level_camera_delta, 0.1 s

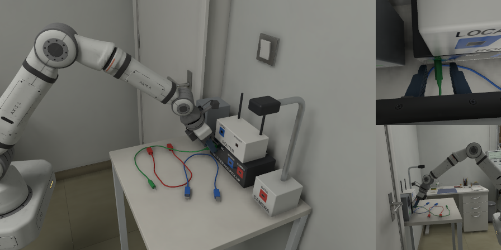R 101 550 848, 46 86 22, 43 0 -90, 35. Camera 605, 2 48 88, 100 -4 0

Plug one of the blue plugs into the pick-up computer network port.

R493493497500501500500
